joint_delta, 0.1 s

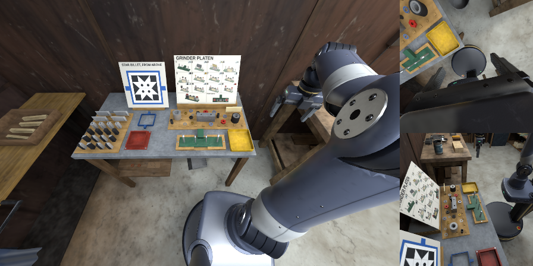R joints 14 17 80 0 83 -14, 455 -96 307, 0 0 -100, 0 -100 0, 110. Torso joints 467. Base. Camera 11 168 703, 57 13 -81, 22 -97 0

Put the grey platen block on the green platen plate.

R500500500499500500500 B535541554
